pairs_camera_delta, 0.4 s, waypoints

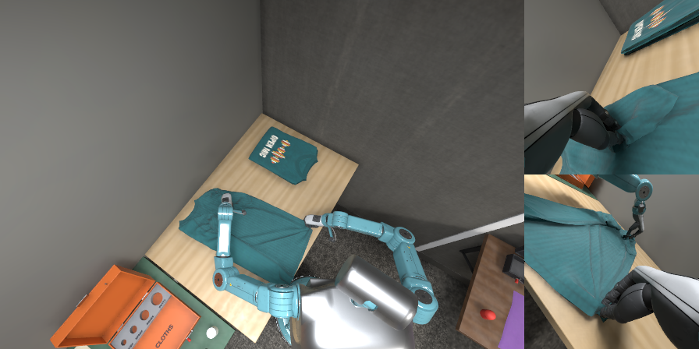R 249 267 1357, 1 43 90, -93 -33 17, 0, tips 15 38 125, 22 51 126, 4 51 127. L -176 166 1415, 1 42 91, 23 88 -41, 0, tips 15 -36 125, 22 -48 125, 5 -48 125. Base. Camera 1385, -2 -42 -91

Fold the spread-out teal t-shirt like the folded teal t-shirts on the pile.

R: position x=+0 y=+0 z=+0 thumb thumb_x=+7 thumb_y=+45 thumb_z=-26 index index_x=-4 index_y=-28 index_z=-16 middle middle_x=+2 middle_y=-17 middle_z=-10 | L: position x=-1 y=-1 z=-5 thumb thumb_x=+6 thumb_y=-45 thumb_z=-26 index index_x=-4 index_y=+27 index_z=-16 middle middle_x=+0 middle_y=+14 middle_z=-8 | base forward=+0 left=+0 turn_left=+0.0
